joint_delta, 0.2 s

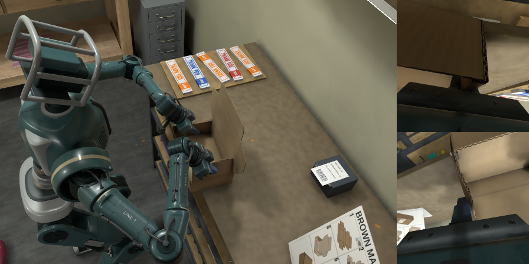R joints 83 63 -75 131 60 -86 73, 456 -235 947, 57 -3 -82, 10 99 4, 0. L joints 68 23 -78 109 38 -91 74, 496 28 847, 56 -5 -82, 10 99 1, 9. Torso joints 311. Base. Camera 89 -892 2039, 27 58 -77, 93 -36 5

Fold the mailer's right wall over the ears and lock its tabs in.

R472540515488526604444540 L498501496500495503499496
